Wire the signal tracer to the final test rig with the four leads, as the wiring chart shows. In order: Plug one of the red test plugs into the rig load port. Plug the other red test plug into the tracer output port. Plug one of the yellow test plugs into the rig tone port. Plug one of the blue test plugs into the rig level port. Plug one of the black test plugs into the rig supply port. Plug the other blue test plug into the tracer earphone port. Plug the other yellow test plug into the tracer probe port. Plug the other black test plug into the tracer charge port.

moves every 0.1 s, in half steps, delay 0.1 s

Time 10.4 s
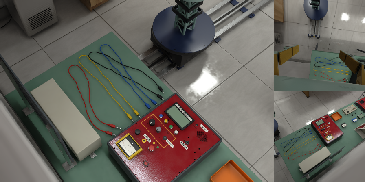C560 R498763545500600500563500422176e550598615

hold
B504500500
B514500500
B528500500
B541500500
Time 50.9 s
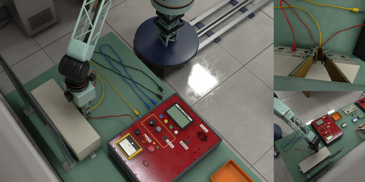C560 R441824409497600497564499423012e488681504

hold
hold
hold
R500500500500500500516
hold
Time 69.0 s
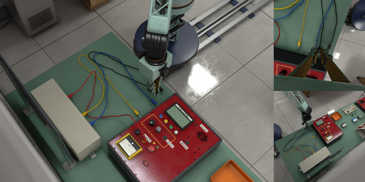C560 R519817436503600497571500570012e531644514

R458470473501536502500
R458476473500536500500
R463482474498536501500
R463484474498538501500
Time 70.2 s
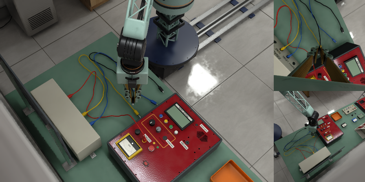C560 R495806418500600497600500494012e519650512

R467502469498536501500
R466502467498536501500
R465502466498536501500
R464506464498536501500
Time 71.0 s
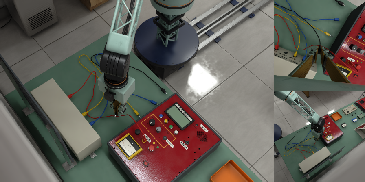C560 R480808404499600498583500445012e511665504

R452534453498532501500
R449544452498530501500
R452556457497520502500
R461558466495510503500
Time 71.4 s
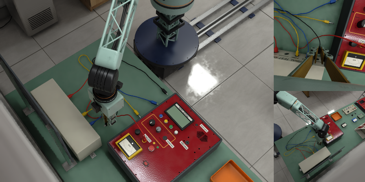C560 R468816393499600500565501424012e505681497

R476544478495504503500
R489522491
R497506499
hold
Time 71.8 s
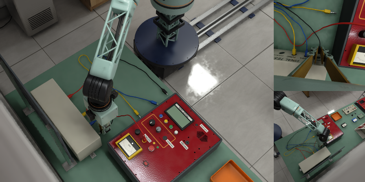C560 R464824389498600498563500422012e502693493

R500500500
hold
hold
hold
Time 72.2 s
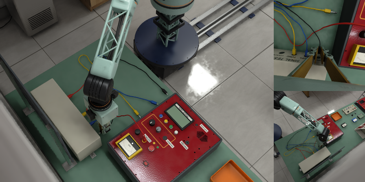C560 R464824389497600497563500423012e502692494

R499500498
R495500496
R493500493
R493500493
R491502494
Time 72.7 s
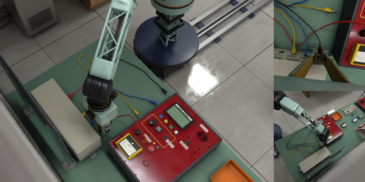C560 R463824389497600498563500423012e501693493

R490500492
R490500492
R493500493
R490500492
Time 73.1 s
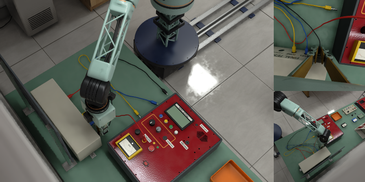C560 R461824387497600498563500423012e500696492

R489500491
R488500489
R487500487
R487502487
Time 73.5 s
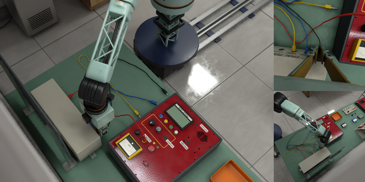C560 R460824387498600499563500423012e500699492

hold
hold
R498500497
R502500499
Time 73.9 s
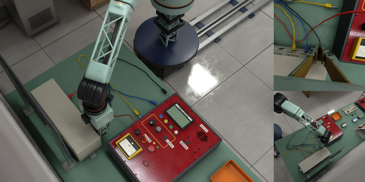C560 R460824386498600498563500422012e499700492

R503500501
hold
hold
hold
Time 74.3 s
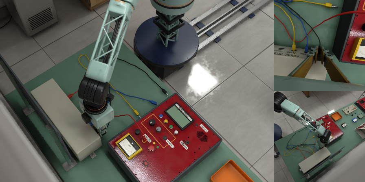C560 R460824386497600497563500423012e500698492

hold
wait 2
R503500501500500500516
hold
hold
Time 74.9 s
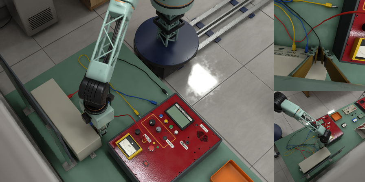C560 R460824386497600497563500423014e500698492

hold
hold
hold
R500496500
R501492502
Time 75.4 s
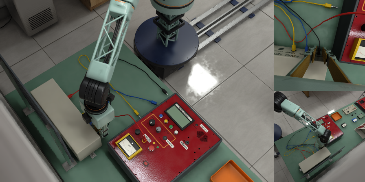C560 R460824386497600498563500423028e500698492

R507480507502502499500
R521464517502504496500
R536456529506510491500
R549460542512518485500
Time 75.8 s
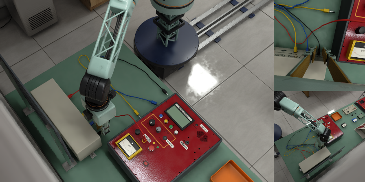C560 R463818389499600498561499421028e501693493

R554478545516526477500
R553486544518530473500
R547490541518532469500
R544496538517532467500
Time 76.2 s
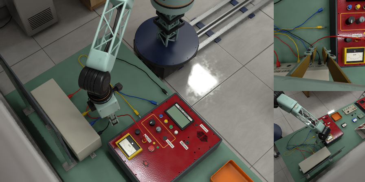C560 R475813398514599506544499410028e501687496

R540498538513532465500
R542498537512532463500
R539498537510534464500
R538500532507534464500
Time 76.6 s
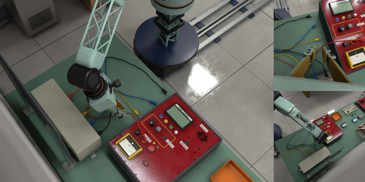C560 R483812406537592508521499402028e495687498

R538500535504532463500
R536500536502532463500
R539500537499534462500
R539504537497534463500
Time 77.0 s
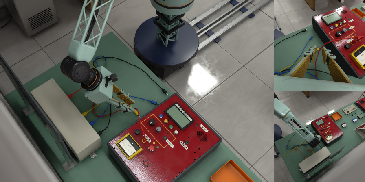C560 R492813413559581497496499400028e487682504

R543504539497532463500
R545506542495532465500
R547512545492532467500
R555518550492530470500
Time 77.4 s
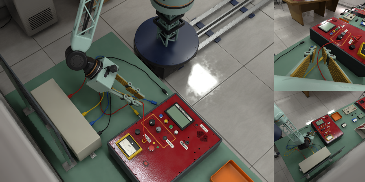C560 R502814422574564478471499404028e481676511

R554528548493524476500
R548538543494514484500
R533536531498506489500
R518524517
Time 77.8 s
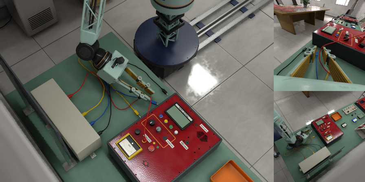C560 R513820431577551462456499410028e478674513

R506510506
hold
hold
hold
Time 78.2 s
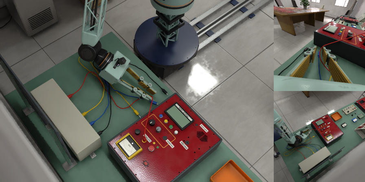C560 R514822432578550462456500410028e477676512

hold
hold
R498502501
hold
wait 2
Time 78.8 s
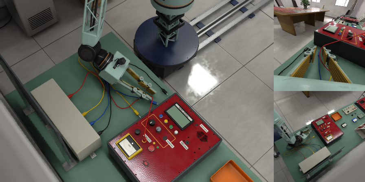C560 R514823432578550462456500410028e477677512

R504508492500500500496
R506512484500500500472
R504510488
hold
